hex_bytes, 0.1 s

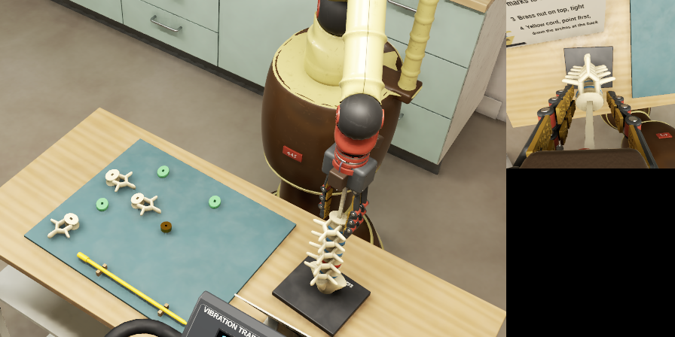R 233 1155 998, 0 100 1, -77 -1 63, 53. Base. Camera 1417, 4 72 70, 100 -5 0

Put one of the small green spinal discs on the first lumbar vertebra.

800800800800800800928800800800
